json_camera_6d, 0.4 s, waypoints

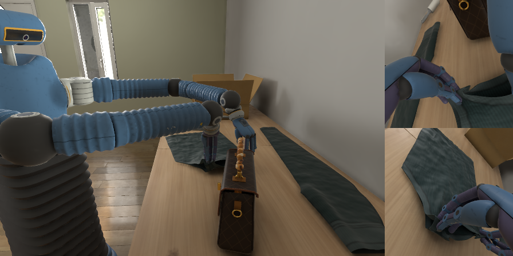R 63 126 854, 3 96 28, 13 -28 95, 0, tips 14 37 143, 23 52 143, 6 48 141, -10 44 138. L 204 111 889, -1 94 35, -57 -29 77, 4, tips 14 -34 144, 23 -53 142, 6 -53 142, -11 -48 138. Camera 1267, -2 -94 -33
{"right": {"position": [0.063, 0.126, 0.854], "rotation": [-0.991, -0.013, 0.136, 0.134, -0.281, 0.950], "gripper": 0.000, "thumb": [0.014, 0.037, 0.143], "index": [0.023, 0.052, 0.143], "middle": [0.006, 0.048, 0.141], "ring": [-0.010, 0.044, 0.138]}, "left": {"position": [0.204, 0.111, 0.889], "rotation": [-0.825, 0.187, -0.534, -0.566, -0.293, 0.771], "gripper": 0.004, "thumb": [0.014, -0.034, 0.144], "index": [0.023, -0.053, 0.142], "middle": [0.006, -0.053, 0.142], "ring": [-0.011, -0.048, 0.138]}}

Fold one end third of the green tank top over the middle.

{"right": {"position": [0.054, 0.093, 0.783], "rotation": [-0.982, 0.011, 0.187, 0.183, -0.167, 0.969], "gripper": 0.000, "thumb": [0.016, 0.049, 0.142], "index": [0.021, 0.043, 0.140], "middle": [0.006, 0.046, 0.140], "ring": [-0.010, 0.043, 0.138]}, "left": {"position": [0.202, 0.079, 0.814], "rotation": [-0.853, 0.138, -0.504, -0.522, -0.193, 0.831], "gripper": 0.000, "thumb": [0.016, -0.046, 0.143], "index": [0.021, -0.045, 0.139], "middle": [0.006, -0.049, 0.140], "ring": [-0.011, -0.047, 0.138]}}
